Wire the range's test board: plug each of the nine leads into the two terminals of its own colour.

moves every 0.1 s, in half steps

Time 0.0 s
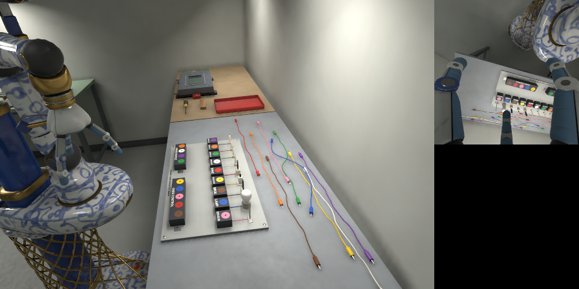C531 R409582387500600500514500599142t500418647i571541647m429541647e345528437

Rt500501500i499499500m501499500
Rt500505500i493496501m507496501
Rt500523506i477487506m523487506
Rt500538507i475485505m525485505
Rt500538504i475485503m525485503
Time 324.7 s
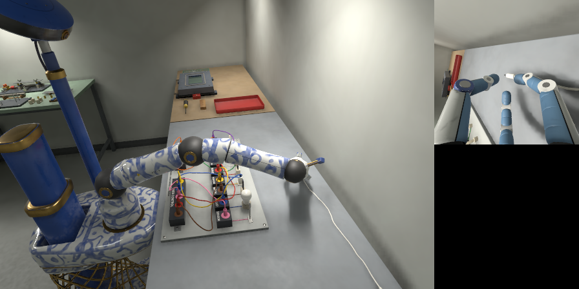C531 R570657463529555579481584449031t500476646i520512646m480511646e472606424

hold
hold
R506500518500502498500
R512502534
R514508542498504500500
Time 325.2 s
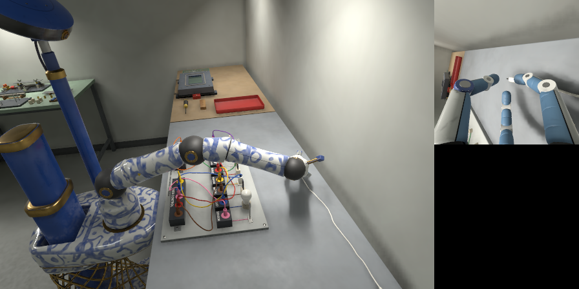C531 R571657466530554578481584449031t500476646i520512646m480511646e473606426

R512514536
R508524524
R504530512500502500500
R502530504
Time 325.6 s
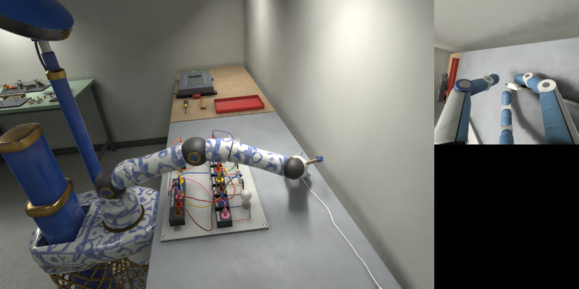C531 R573663472532555577479584449031t500476646i520512646m480511646e474609428

R500526502
R500522500
R500516500
hold
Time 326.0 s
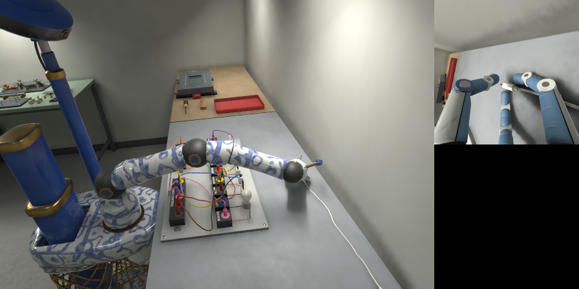C531 R573666472532555577480584449029t500476646i520509646m480509645e474611428

R500508500500500500500m500503501
hold
Ri500505502m500505502
Rt500501500i489497501m511498501
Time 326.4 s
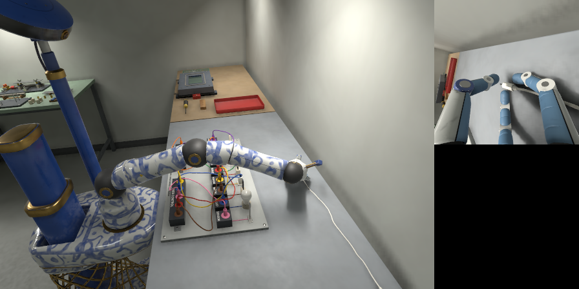C531 R573666472532555577480584449029t500476646i520508646m480508646e474611428

Ri483493495m521492491
R502506502i485495495m520493489
Ri492501498m512498493
Ri491503498
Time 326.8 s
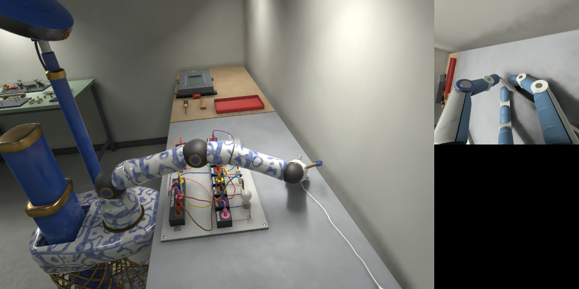C531 R573667472532555577480584449016t500477646i514504646m490503642e475611428

Ri490502497m509501497
Rm507501497
Rm507500497
Ri491502497m506500498
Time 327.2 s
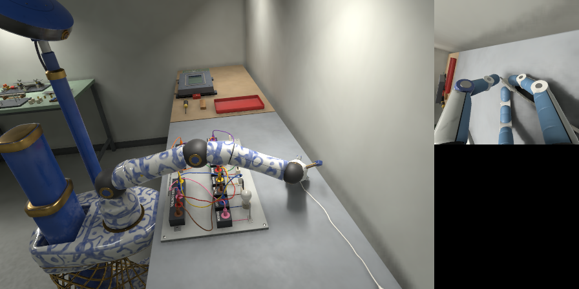C531 R573667472532555577480584449016t500477646i513504646m490504643e475611428

hold
hold
hold
hold
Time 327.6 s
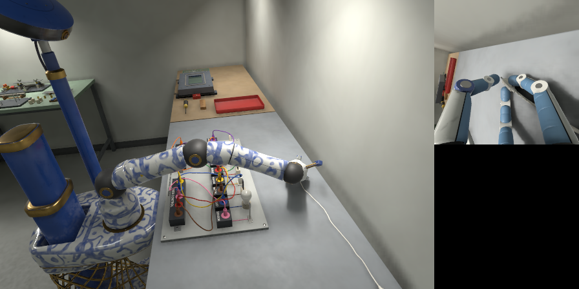C531 R573667472532555577480584449016t500477646i513504646m489504644e475611428

Ri481493489m518493491
Ri480492487
Ri480493488
Ri481495490m517499492
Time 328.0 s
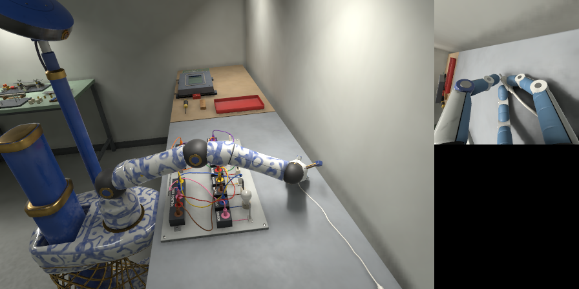C531 R573667472532555577480584449014t500477646i512502645m490498643e475611428

Rm517502492
Rm517502493
hold
hold
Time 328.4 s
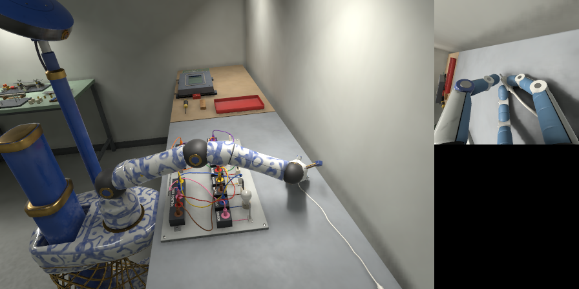C531 R573667472532555577480584449014t500477646i512502645m490499644e475611428

hold
R490478502
R480452504498498500500
R466418506486490494500
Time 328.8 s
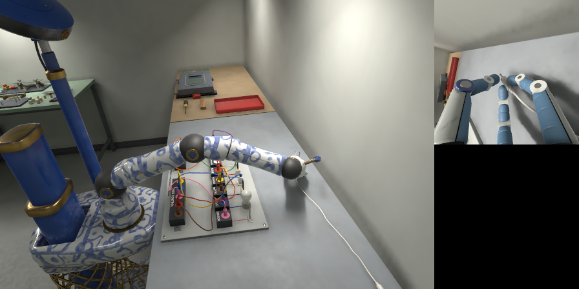C531 R571661472531556577481583448014t500477646i512502645m490499644e473606429

R454398508472480488500
R438382512458470484500
R424382516446462480500
R410392520438456478500
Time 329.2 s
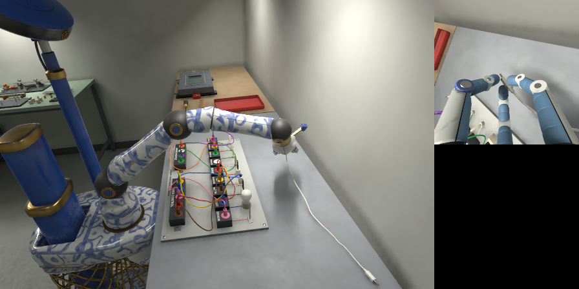C531 R559641474526571565501567426014t500477646i512502645m490499644e462587436

R396404522434452476500
R386424522432452476500
R380442524430450476500
R374464526428450476500
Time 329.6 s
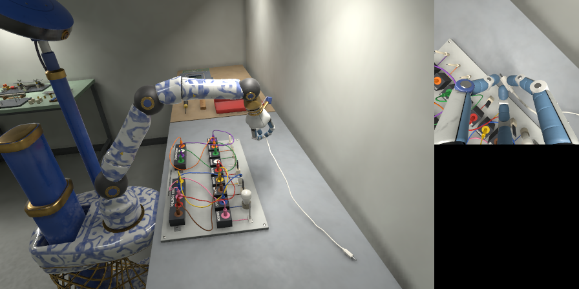C531 R533625478525592530543517411014t500477646i512502645m490499644e440569446

R370484528428450476500
R364502528430450476500
R364516528430452476500
R366536528434454476500
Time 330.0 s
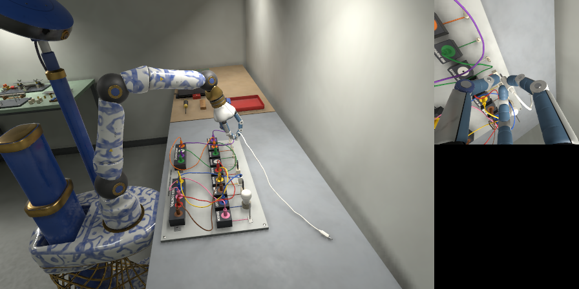C531 R506626483539592494568467435014t500477646i512502645m490499644e414558446

R376554526438456478500
R400574520448464482500
R428586516460472486500
R458578510476484492500
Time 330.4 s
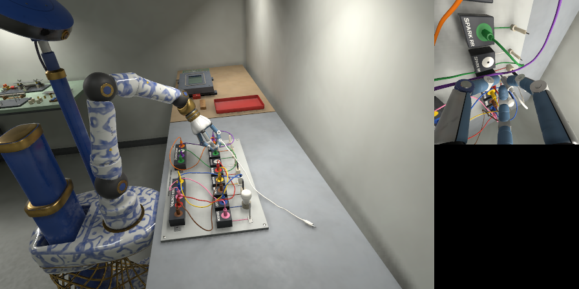C531 R487641486555580476573440468014t500477646i512502645m490499644e404556444

R482558504490494498500
R494532500
R498512500
hold
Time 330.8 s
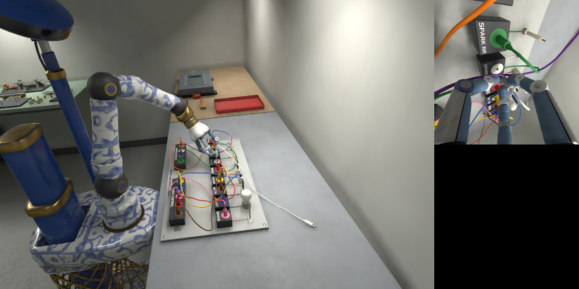C531 R486647486555579475573439470014t500477646i512502645m490499644e406556448

hold
R502504500498498500500
R502510502496496500500
R502514502498496500500
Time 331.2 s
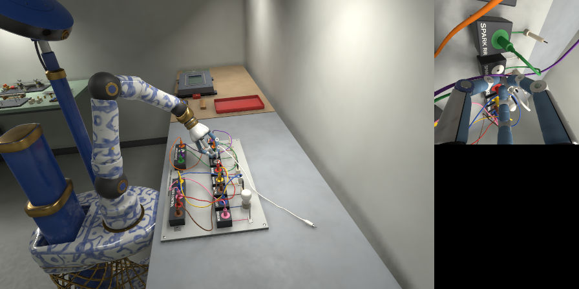C531 R486649486556579474574439472014t500477646i512502645m490499644e406557449

R500514502
R500512500
R500512500
R500510500
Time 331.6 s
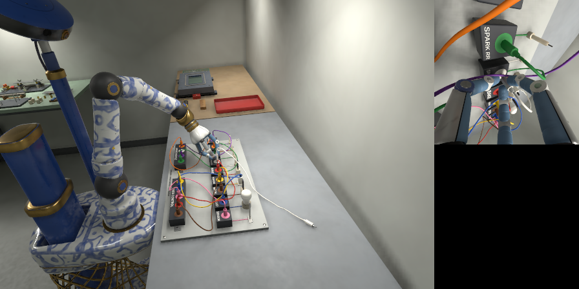C531 R487651486556579475574439472014t500477646i512502645m490499644e407557450

R500508500
R500508500
R500508500
R500506500
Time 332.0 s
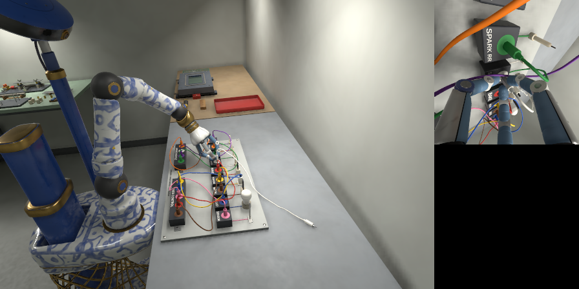C531 R486652486556579475574439472014t500477646i512502645m490499644e407557451

hold
hold
hold
Rt500503500i510506500m490506499
Ri510506498
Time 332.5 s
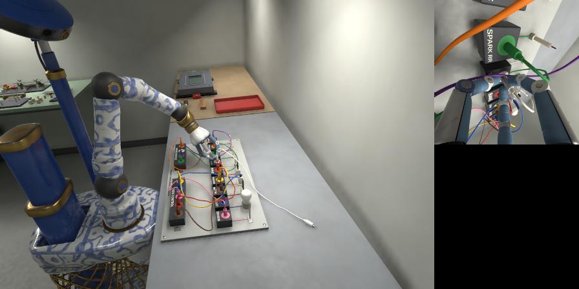C531 R486653486556579475574439472015t500478646i513503645m489500643e407557451

Rt500503500i510506498m490506498
Ri506504500m492506501
Ri499502502m499504503
Ri496501503m502503504
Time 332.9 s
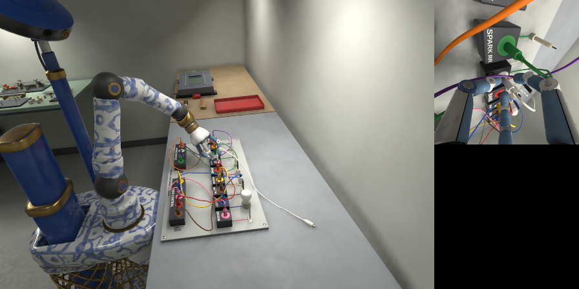C531 R486653486556579475574439472027t500481646i521510645m479508644e407557451

Ri495500502m504502503
hold
hold
hold
R502494498506500514500m501500500
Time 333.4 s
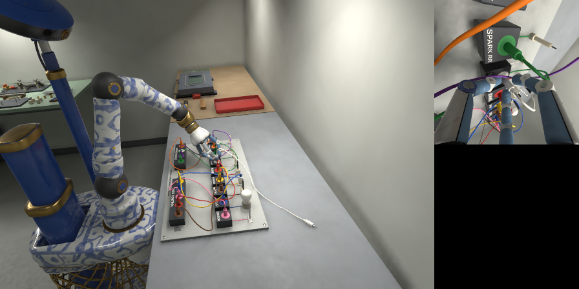C531 R486653486556579475574439472023t500481647i517509646m483509646e407557451

R504488496512500528500
R508482494518500542500
R512480496524502552500
R514480498526502554500
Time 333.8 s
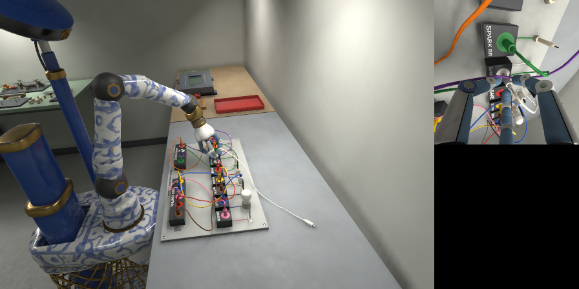C531 R487650486531594485587465466023t500481647i517509646m483509646e410557448

R512482498524500550500
R510486498520498540500
R508490498516500528500
R504496498508500516500
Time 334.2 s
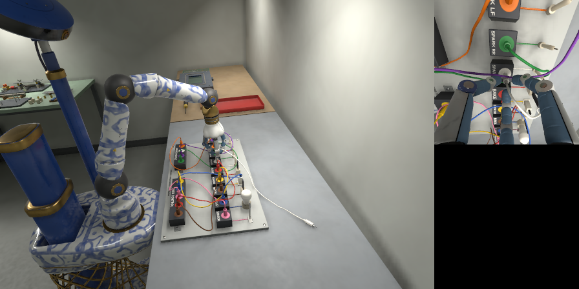C531 R488648486504600498593495464023t500481647i517509646m483509646e418559449

hold
hold
hold
R498500500t500503500i498499500m502499500
R498502500t500505500i496498500m504498500
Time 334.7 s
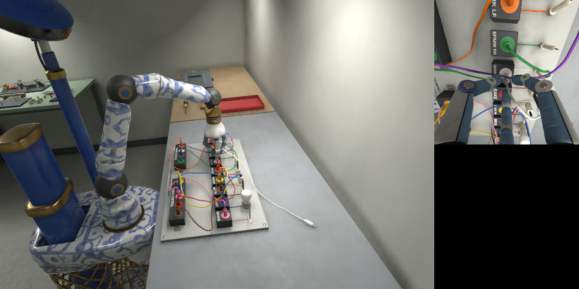C531 R488647486500600500593500464022t500482647i517509646m484509646e419560449

R498502500t500505500
Rt500505500i496498500m504498500
R500502500t500505500i496498500m504498500
R500504500t500505500i496498500m504498500
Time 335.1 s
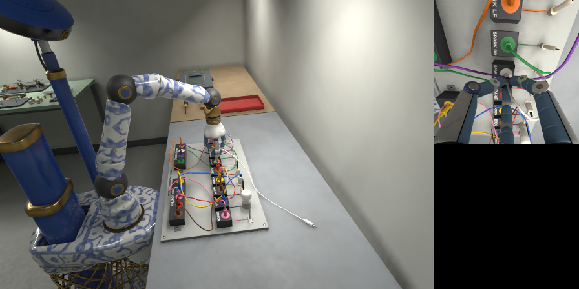C531 R488648486500600500593500464010t500488647i512507646m488507647e419560449

R500510500t500505500i496498500m504497500e500502510
R498516500t500505500i496498500m504497500
R498520500t500501500i499500500m501499500
R500524498t500506497i492495496m508495496
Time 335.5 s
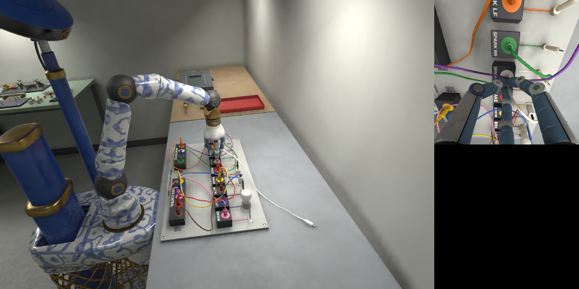C531 R487650486500600500593500464004t500492647i509506647m491506647e419560450

R502520500m509495495
Rt500507497
hold
hold
R502508500t500505498i494496497m506496497
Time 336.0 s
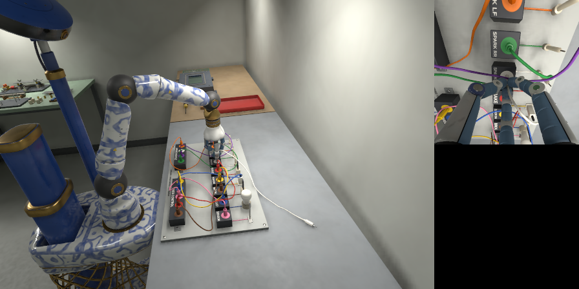C531 R487651486500600500593500464003t500492647i509505646m492505646e419560450

R502502500t500498499i500500498m500500498
R502500500t500490500i506504500m493504500
R502496498t500488500i509505500m491505500
R502478498t500488500i508505501m492505501
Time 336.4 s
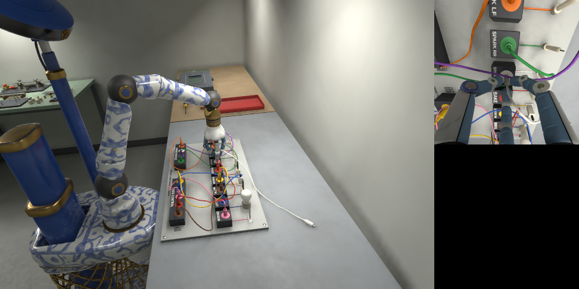C531 R488650486500600500593500464019t500482647i515509646m485508646e419560450

R506456494498498502500t500495500
R516430484492484506500t500499500
R532412470486468510500
R552414448478452514500
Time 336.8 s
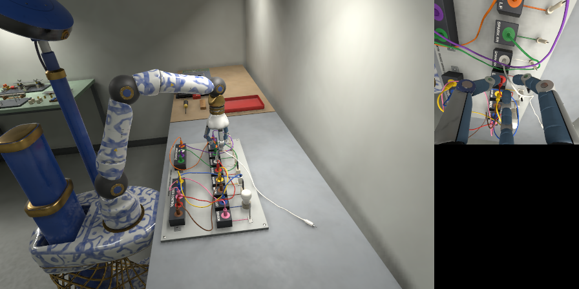C531 R491637482497600495597502475026t500479646i518511647m482510647e421560450

R568430430470438518500
R578452420466430522500
R580470418464428522500
R578486418464426522500
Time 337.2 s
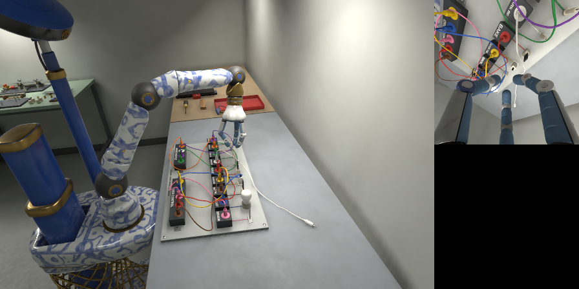C531 R506625466491595471597515519026t500479646i518511647m482510647e436568454

R574494420464426522500
R572502424464426522500
R568506424464426522500
R568510426464426522500
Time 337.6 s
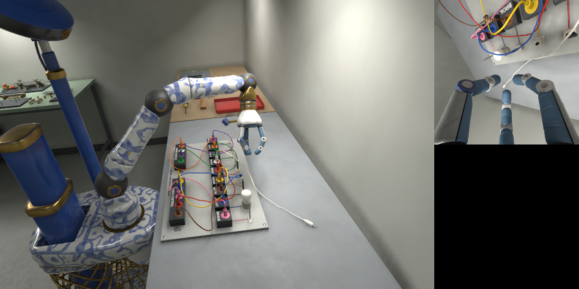C531 R523625447501582443567542562026t500479646i518511647m482510647e445575456

R566514424464426522500
R568522426464424522500
R566528426466424520500
R566538424466424520500
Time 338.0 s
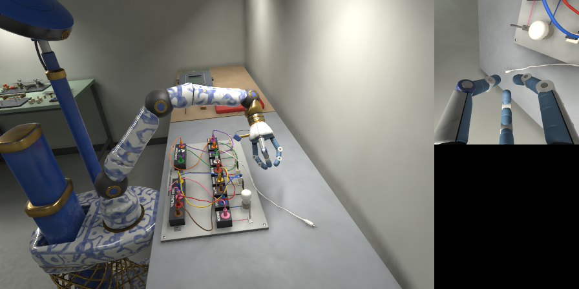C531 R538629431523569431522566572026t500479646i518511647m482510647e446575453

R566548424466424520500
R564566426466424522500
R560580430468428520500
R550588442472436518500
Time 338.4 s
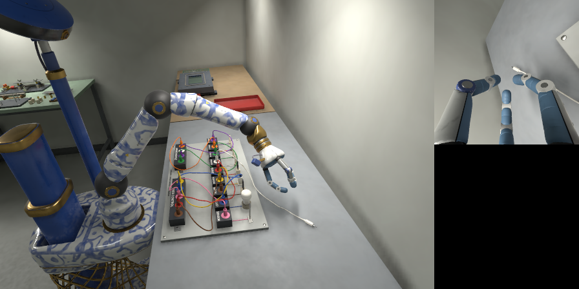C531 R552643416549557434477581554026t500479646i518511647m482511647e447574448

R538590456478446516500
R522580472486462510500
R512562484492478506500
R504536494
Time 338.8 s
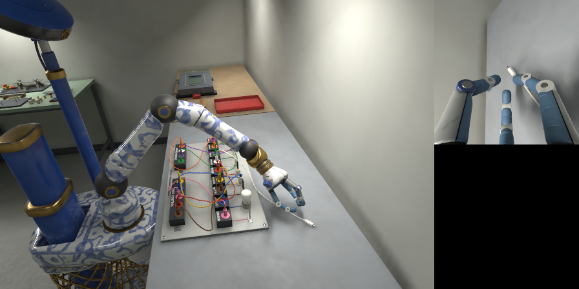C531 R557656411559555441462584539026t500479646i518511647m482511647e451578447

hold
hold
hold
R514500484
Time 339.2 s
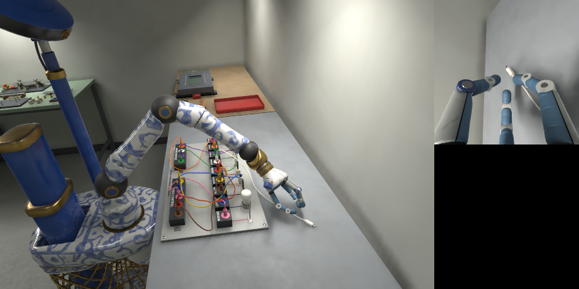C531 R557658411559555441461584538026t500479646i518511647m482511647e452578448

R526500470
R532504464
R528510468500500498500
R520522478
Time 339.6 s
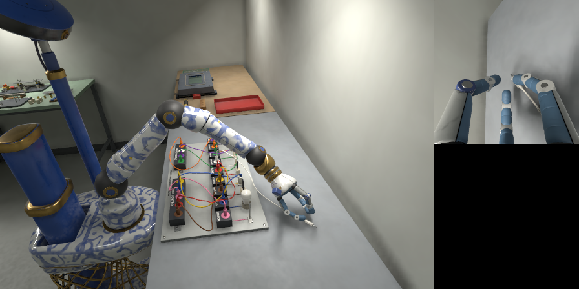C531 R563659404559555441461584538026t500479646i518511647m482511647e456582444

R510530488
R504530496
R500528498
R500522500
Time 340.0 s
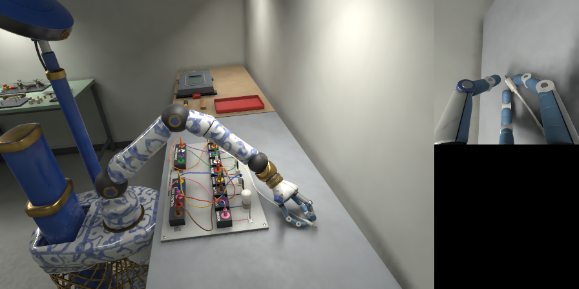C531 R564666403560554441461584538026t500479646i518510646m482510647e459586445

R500516500
R500510500m500501500
Ri499503501
Rm500504501
R502506498i499505501m500505501
Rt500498500i489497501m511497501
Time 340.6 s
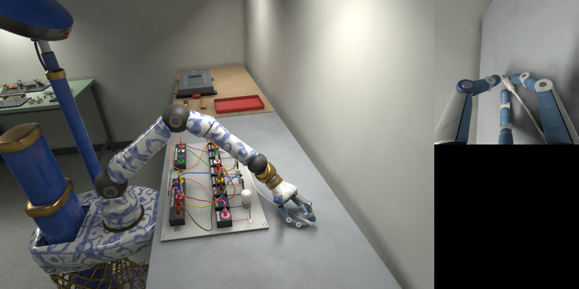C531 R564667403560554441462584538023t500479646i518507646m482507646e460587446

Ri479492489m519493493
Ri482493490m516494493
Ri487498492m512499494
Ri489501495m512502495
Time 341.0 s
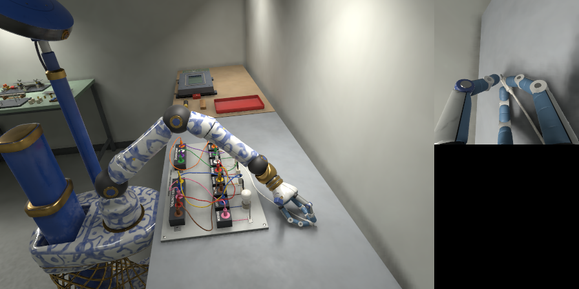C531 R564668403560554441461584538015t500477646i511501643m487502645e460587446

Rm512501495
hold
hold
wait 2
Ri480494489m520494488
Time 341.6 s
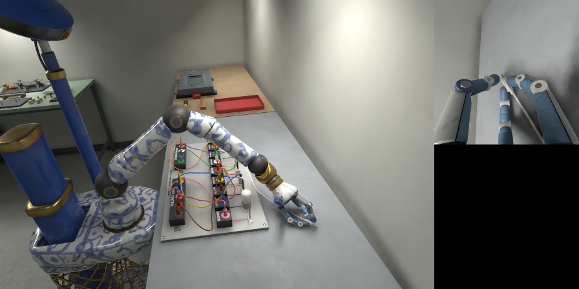C531 R564667403560554441461584538015t500477646i511502644m488503646e460587446

Rm521494487
Rm521494488
Ri481498491m521496489
Ri482499491m520496489
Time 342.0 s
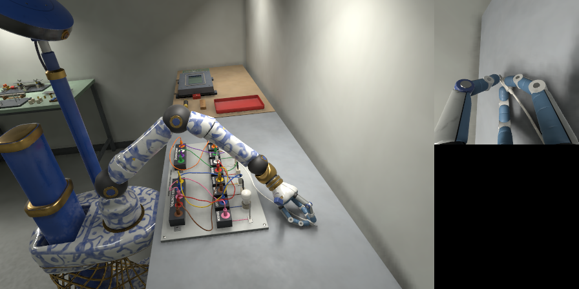C531 R564667403560554441461584538014t500477646i510499643m488501645e460587446

hold
hold
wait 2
R494478506
R486454512502502500500
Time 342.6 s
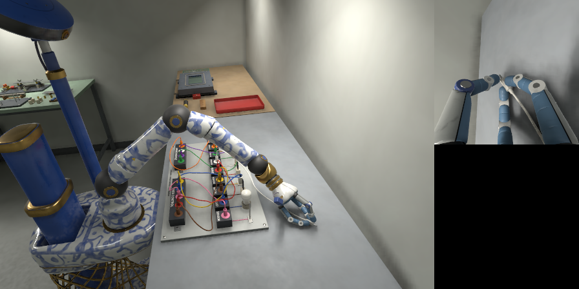C531 R564667403560554441461584538014t500477646i510499643m488501645e459586446

R476424522508504496500
R468406530514506494500
R458392540520508492500
R450388544526510490500
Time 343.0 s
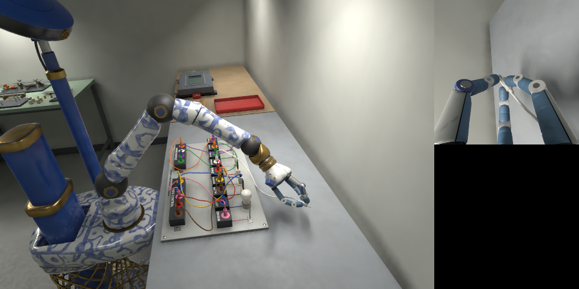C531 R557648409560557444466581547014t500477646i510499643m488501645e448574443

R442388550530512488500
R438394556532514486500
R432400564534516486500
R428408566536516488500
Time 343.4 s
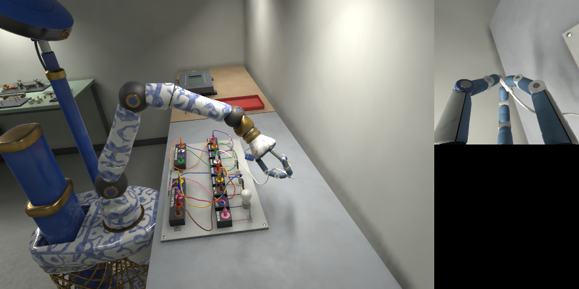C531 R546628419561562451477573565014t500477646i510499643m488501645e429562439

R424414570538516488500
R420420574540518488500
R416428576542518490500
R414434578542520490500
